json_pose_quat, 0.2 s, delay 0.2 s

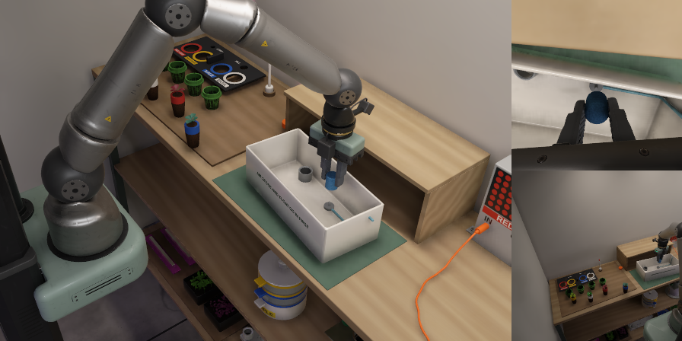R 525 -214 97, 0 -1 -100, 18 -98 1, 26. Base. Camera -201 -912 921, 46 62 -63, 80 -59 0
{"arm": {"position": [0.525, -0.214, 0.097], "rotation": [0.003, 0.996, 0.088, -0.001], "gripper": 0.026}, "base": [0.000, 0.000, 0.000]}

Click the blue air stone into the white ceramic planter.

{"arm": {"position": [0.525, -0.213, 0.054], "rotation": [0.004, 0.996, 0.088, 0.000], "gripper": 0.000}}
